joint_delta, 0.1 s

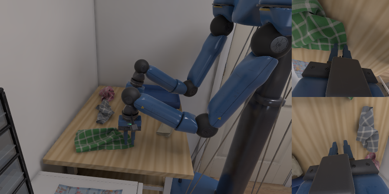R joints -16 14 108 1 -107 -69, 532 -87 77, 24 8 -97, 97 -10 23, 22. L joints -9 16 97 0 -113 -78, 516 146 25, 0 0 -100, -100 -6 0, 19. Torso joints 686. Base. Camera 480 828 583, -3 -90 -44, -100 0 6

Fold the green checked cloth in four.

L501500497500503571503 B500500500
